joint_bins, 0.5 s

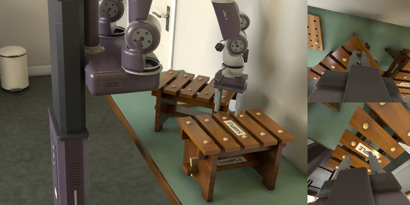R joints 23 -2 56 103 0 23 -69, 321 -300 253, 0 0 -100, 72 -70 0, 56. L joints -24 42 27 65 1 45 23, 505 -14 239, 0 -2 -100, 0 -100 2, 14. Torso joints 843. Base. Camera -352 -1385 842, 33 85 -42, 94 -34 5

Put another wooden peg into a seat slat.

128 128 128 128 128 128 128 153 128 133 129 125 128 124 128 0 128 128 128 128
